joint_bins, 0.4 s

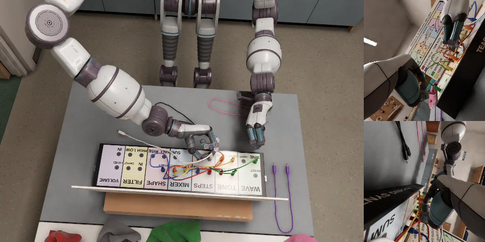R joints 91 29 -123 92 -124 -20 124, 679 111 97, 72 57 -40, -61 79 1, 0, tips 25 43 133, 27 68 136, 9 56 78. L joints 0 17 -1 116 -5 -16 -7, 644 282 121, 79 25 -56, -61 41 -68, 0, tips 24 -46 133, 27 -71 135, 9 -54 93. Torso joints 553. Base. Camera 1063 -10 1194, -43 0 -90, -5 100 3

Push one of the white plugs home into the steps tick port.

123 129 133 126 120 130 131 0 128 128 128 128 128 128 128 128 128 128 128 128 128 128 128 128 0 128 128 128 128 128 128 128 128 128 128 128 128 128
